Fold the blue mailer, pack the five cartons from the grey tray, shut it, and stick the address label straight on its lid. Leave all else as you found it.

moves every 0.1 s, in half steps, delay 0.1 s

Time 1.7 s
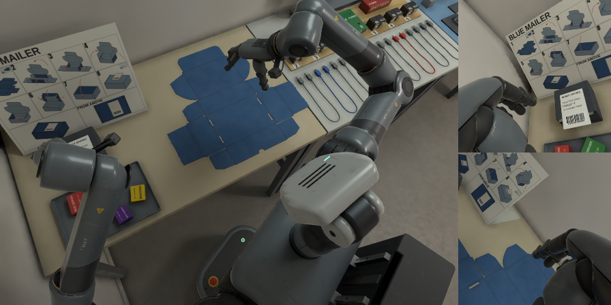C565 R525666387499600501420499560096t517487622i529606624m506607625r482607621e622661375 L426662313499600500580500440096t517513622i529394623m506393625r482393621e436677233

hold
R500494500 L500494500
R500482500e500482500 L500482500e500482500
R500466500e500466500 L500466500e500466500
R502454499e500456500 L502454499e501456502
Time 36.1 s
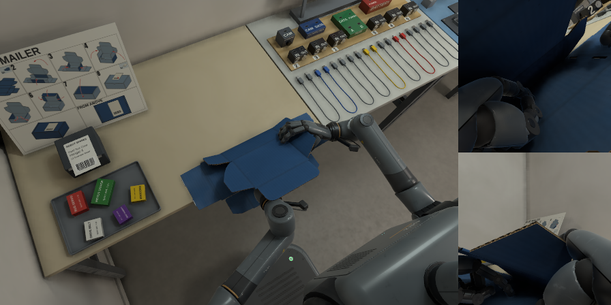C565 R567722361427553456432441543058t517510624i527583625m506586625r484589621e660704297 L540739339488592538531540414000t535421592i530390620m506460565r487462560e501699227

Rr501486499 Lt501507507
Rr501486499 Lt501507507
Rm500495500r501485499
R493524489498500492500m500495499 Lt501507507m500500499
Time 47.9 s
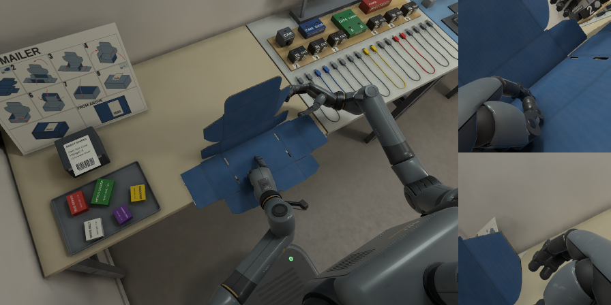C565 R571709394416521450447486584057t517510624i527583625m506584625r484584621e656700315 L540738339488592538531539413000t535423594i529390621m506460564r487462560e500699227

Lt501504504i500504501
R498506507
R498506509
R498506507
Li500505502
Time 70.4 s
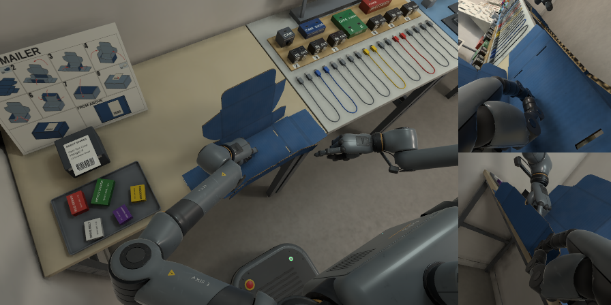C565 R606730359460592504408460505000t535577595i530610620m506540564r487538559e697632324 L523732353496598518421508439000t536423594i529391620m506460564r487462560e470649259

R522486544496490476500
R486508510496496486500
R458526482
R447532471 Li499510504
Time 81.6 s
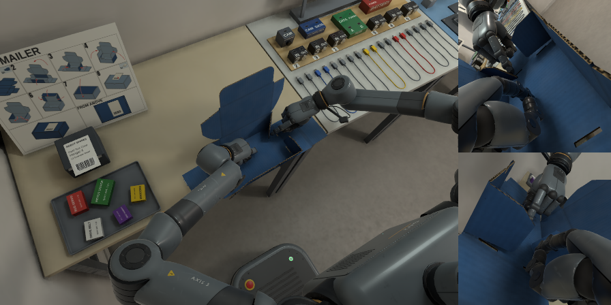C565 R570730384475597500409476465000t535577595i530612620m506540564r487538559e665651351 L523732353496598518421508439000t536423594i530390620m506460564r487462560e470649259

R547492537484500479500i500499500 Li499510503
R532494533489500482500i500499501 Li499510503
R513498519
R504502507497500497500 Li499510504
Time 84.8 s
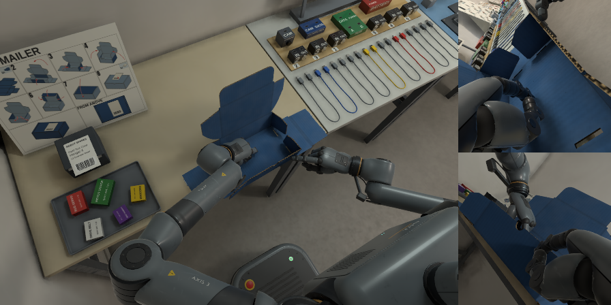C565 R580727348446582521423442528000t535577595i530610621m506540564r487538559e697676288 L523732353496598518421508439000t536423594i530390620m506460564r487462560e470649259

R497498511i500501499 Li499510503
R503508495502502506500
R508514483506506513500
R513520472507508517500
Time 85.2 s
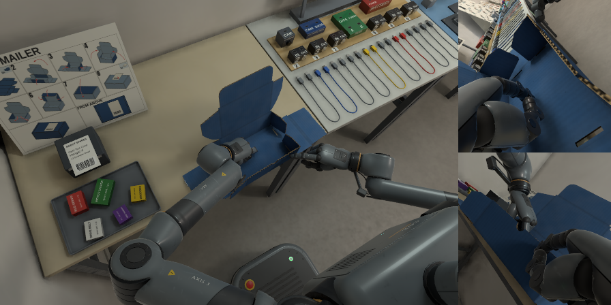C565 R580727348446582520423443528000t535577595i530610620m506540564r487538559e698674293 L523732353496598518422508438000t536423594i530390620m506460564r487462560e470649259

R513524470507508517500
R507518481503504512500
R501508498501502504500
Li499511504
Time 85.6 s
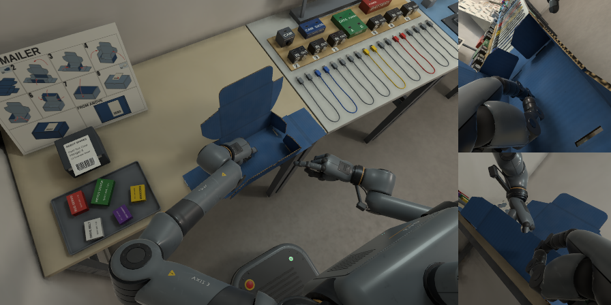C565 R583730343440575526430434529000t535577595i530610620m506540564r487538559e696678278 L523732353495598518422508438000t536423594i530390620m506460564r487462560e470649259

hold
R503506503499498502500 Li499511504
R516524512502496514500
R530546521506494523500
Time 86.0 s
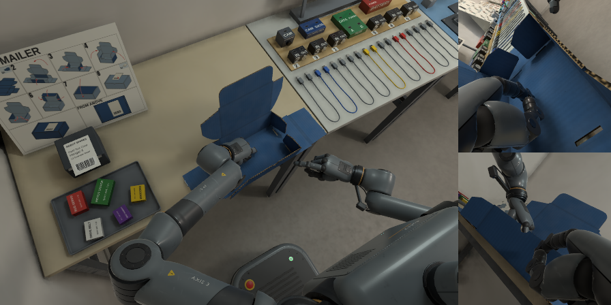C565 R583731344438574526431433528000t535577595i530610620m506540564r487538559e696678278 L523732353495598518422508438000t536423594i530390621m506460564r487462560e470649259

R542554526508492529500 Li499510503
R545552527506492531500
R547548529506492531500 L501520496i499510503
R547546529508492531500 L500516494i499511503
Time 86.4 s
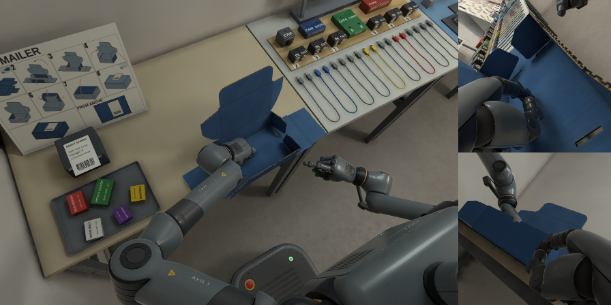C565 R591741348422557525447418520000t535577595i530610620m506540564r487538559e694681285 L523732353495598518422508438000t536423594i530390621m506460564r487462560e470649259

R550546532510490528500 L502516491
R551544534510490528500 L505516486
R552542538510490528500 L506516482
R546540541511488526500e423544568 L506518482
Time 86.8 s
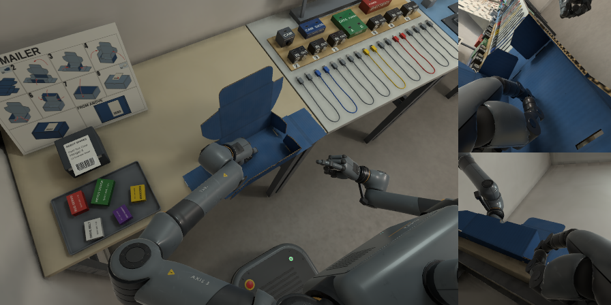C565 R603750355410536523465407511000t535577595i530610620m506540564r487538559e686689295 L524732352494598517422506438000t536423594i529391621m506460564r487462560e470649259

R527526530509492516500e442528555 L504518482i499509503
Re475508523 L502518485
R499502502 L501520487
R500500500 L502522491
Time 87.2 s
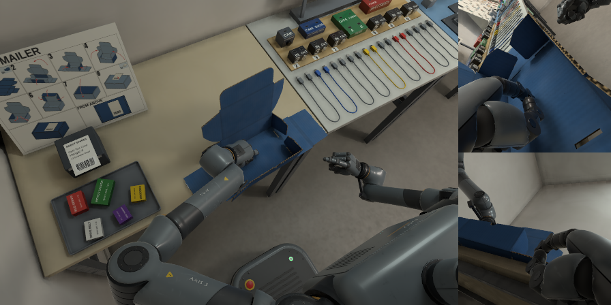C565 R607754360405526520475403505000t535577595i530610620m506540564r487538559e674695305 L524732351494598517422506438000t536423594i530390621m506460564r487462560e470649257

L500526494
L499528496
Li499509503
R501502502
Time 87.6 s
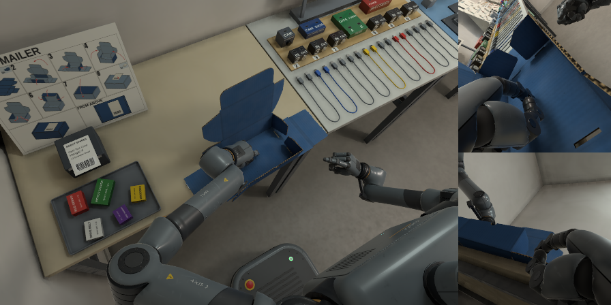C565 R607753360405526520474403505000t535577595i530610620m506540564r487538559e674695305 L524732350495598518422507438000t536423594i529390621m506460564r487462560e470650257

hold
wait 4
Li500509502
hold
hold
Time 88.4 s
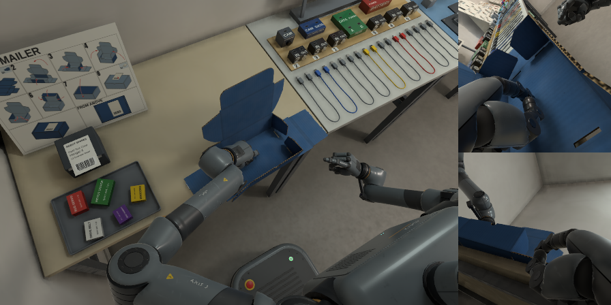C565 R608753360406526520474403505000t535577595i530610620m506540564r487538559e674695305 L524732351496598518422508438000t536423594i530390620m506460564r487462560e470650257

Li499510503
L498526494i499511503
R501502502t500499501
Rt499486513i500499501m500499510
Rt495462527i500498502m500508536r500501502 Li499511504
Rt488427527i500496503m500537555r500501504
Rt486432514m500559545r500502506
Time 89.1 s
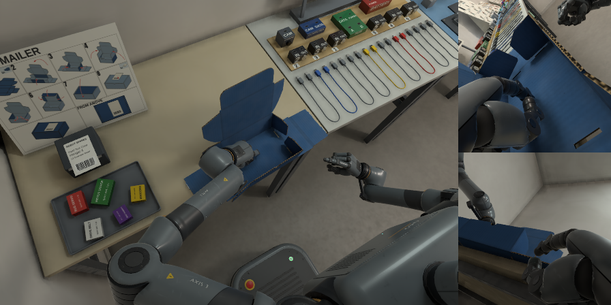C565 R608754360406526520474403505000t534562609i529610621m506539580r487538560e674695305 L525732351496598518422508438000t536423594i529390620m506460564r487462560e470650257

Rt487449500m500552521 Li499510504
Rt492475496m500530503r500501503
Rm500515499
Li500509503
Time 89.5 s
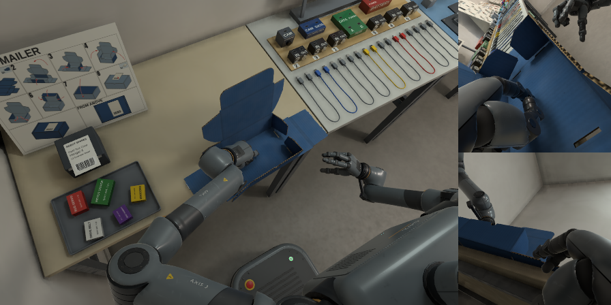C565 R608754360406526520474403505096t518491623i529606623m506599625r487540566e674695305 L524732350496598518422508438000t536423594i529390621m506460564r487462560e470650257

Rm500504500
Li500508503
hold
Li500509502
hold
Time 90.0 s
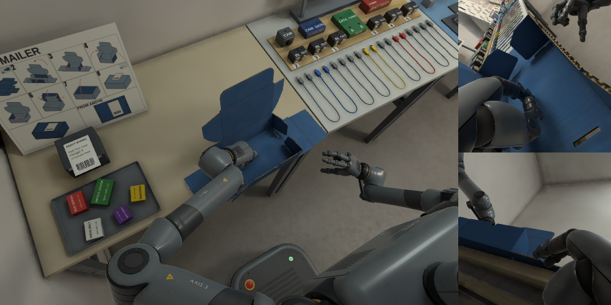C565 R608754360406526520474403505096t517488622i529606623m506607624r487540566e674695305 L524732350496598518422508438000t536423594i530390621m506460564r487462560e470650257

hold
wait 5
Li499510504
hold
hold
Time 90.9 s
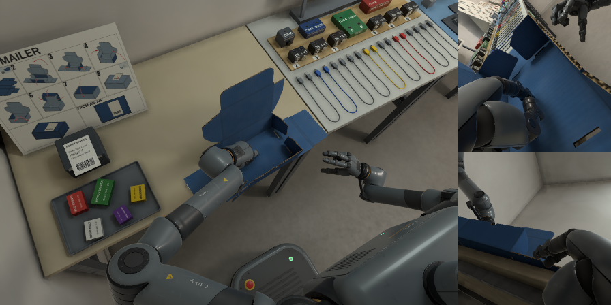C565 R608754360406526520474403505096t517488622i529606623m506607624r487540566e674695305 L524732350496598518422508438000t536423594i530390621m506460564r487462560e470650257

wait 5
Li500509503
hold
hold
Li500509502
hold
hold
hold
Li499510503
Li499511503
Li499511504
Li499510504
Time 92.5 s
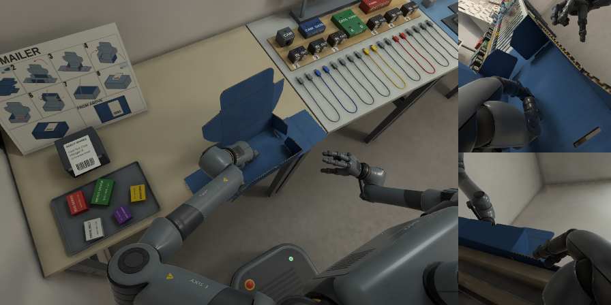C565 R608754360406526520474403505096t517488622i529606623m506607624r487540566e674695305 L524732351496598518422508438000t536423594i530390620m506460564r487462560e470650257

hold
hold
Li499511503
hold
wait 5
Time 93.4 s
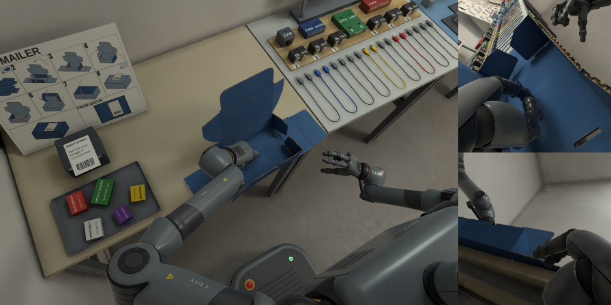C565 R608754360406526520474403505096t517488622i529606623m506607624r487540566e674695305 L525732351496598518422508438000t536423594i530390620m506460564r487462560e470650257

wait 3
Li499510504
R493498514t500511501i499495501m500494500
R483492536i499489501m500489500
R472490551t500509501i499488501m500488500 Li500509503
R469490554500498500500t500506500i500495500m500495500 Li499510503
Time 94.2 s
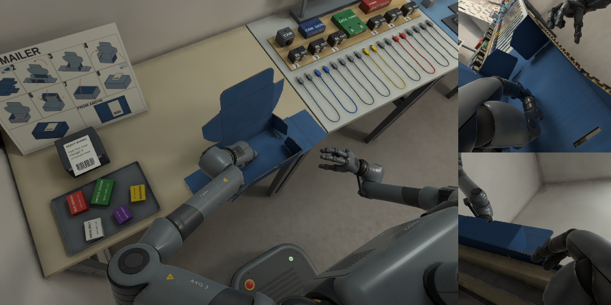C565 R605752364406526520474403505084t517497623i528597625m506599624r487540566e673695307 L524732350495598518422508438000t536423594i530390621m506460564r487462560e470650257

R478476543i500496500m500495500
R495454526t500507501m500497500 Li500509503
R502444514497500497500t500513501i500493501m500493500r500500498 Li500509503
R495444512496500493500t500499500i500499500m500499500r500501500 Li500509503
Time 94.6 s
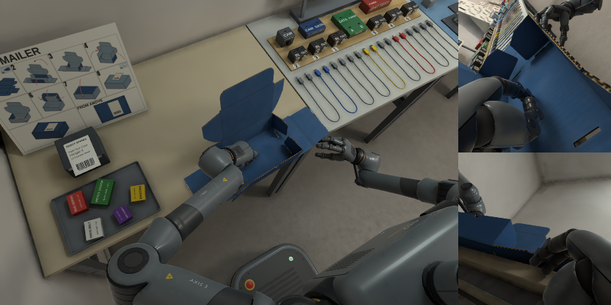C565 R602745371405527519474404504071t517505624i528591625m506591625r487540566e673693311 L524732350496598518422508438000t536423594i530390621m506460564r487462560e470649257

R489448513497496490500
R490450509499488488500m500503500r500500501 Li500508502
R491448505498482486500m500503500 Li500508502
R490450501497476482500m500503500 Li500509502
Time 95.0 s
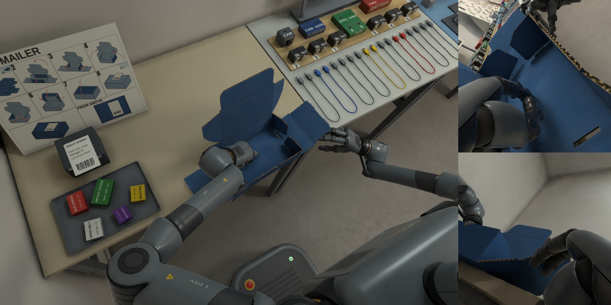C565 R600733373407535513465406504071t517503624i528590625m506590625r487540566e683685311 L524732350496598518422508438000t536423594i530390621m506460564r487462560e470650257

R486452502498474478500i500502500m500501500
R482454501500474477500i500503500
R477454498500472477500m500499500 Li499510503
R472456495500472477500
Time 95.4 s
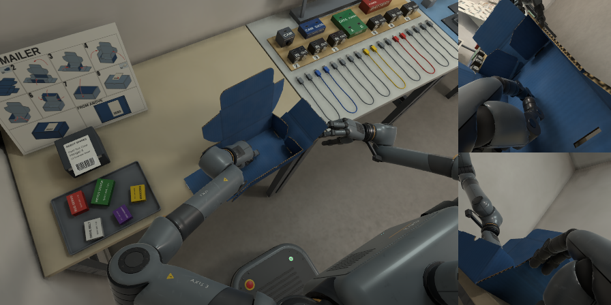C565 R597723371413550496450413496073t517502623i527590625m506592625r487540566e689673318 L524732351495598518422508438000t536423594i530390620m506460564r487462560e470650257

R465462495502472477500i500503499 Li499510504
R459468494504472478500
R455470495505470480500 Li499511504
R455472493505468480500i500503500 Li499510504
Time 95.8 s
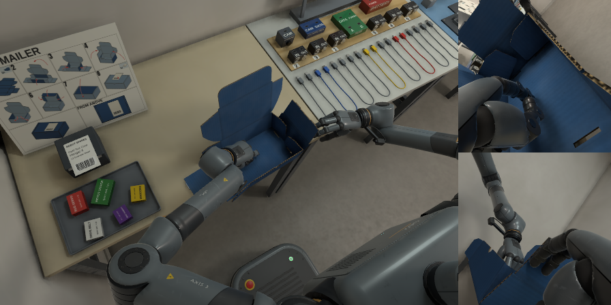C565 R589715369426564480438423482073t517502623i528591624m506591625r487540566e689663327 L524732350495598518422508438000t536423594i530390621m506460564r487462560e470650257

R464480497504476484500
R484492500
R497500503499498498500 Li500508503
hold
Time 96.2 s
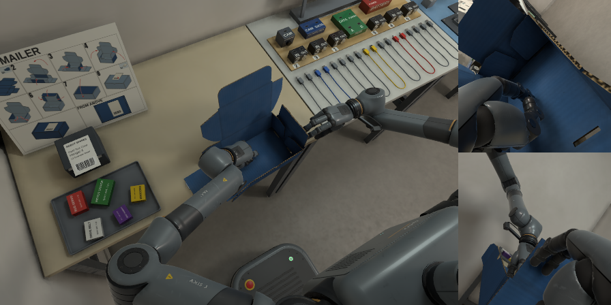C565 R584712367436571472435430472074t517502623i528593625m506591625r487540566e684660334 L524732350496598518422508438000t536423594i530390621m506460564r487462560e470650257

hold
Li500509502
R491500505500494500500t500506500i499494500m500494500
R476496504500484500500t500512500i499488500m500489500 Li500508502
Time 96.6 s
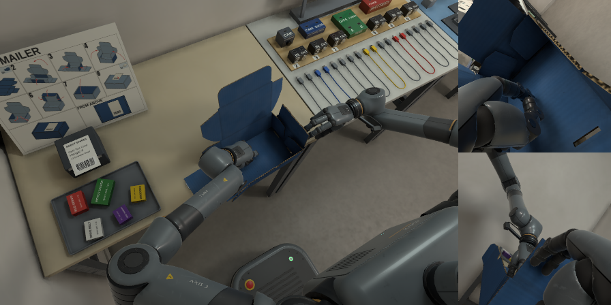C565 R584712367436571472435430471073t517502623i528592625m506591625r487540566e684660334 L524732350495598518422508438000t536423594i530390621m506460564r487462560e470650257

R466494505498478501500t500512500i499488500m500488500 Li499510503
R462494506498476501500t500511500i499488500m500488500
R466496505499482498500t500502500i500498500m500498500
R474502497501492498500t501514498i500494499m500494498r500500498
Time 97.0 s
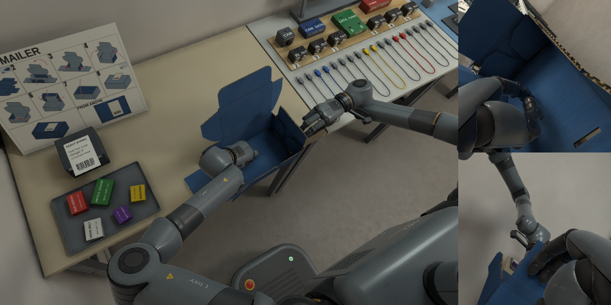C565 R577710367441571462441429462044t517516624i526576625m506576625r487540566e676663340 L524732350496598518422508438000t536423594i530390620m506460564r487462560e470650257

R479506491503498497500t502527494i499488498m500488496r500500497
R478508489503500495500t503534490i499483497m500483495r500500497
R478510487504500493500t502522493m500487497r500500497
R476516488507500488500t498480505i501511503m500509504r500500503
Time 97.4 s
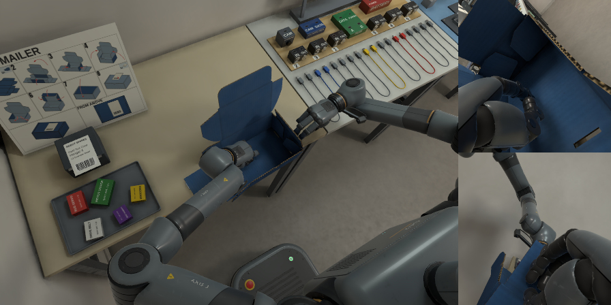C565 R573711365444573462439432459000t519545617i525560621m506562620r487540563e672663342 L525732351495598518422508438000t536423594i530390621m506460564r487462560e470650257

R479520491510500485500i502519505m500515506
R483522492512500482500i502521504m500511503
R485522498515500477500i501515502m500505501
R484522510516500475500i500502500m500505502
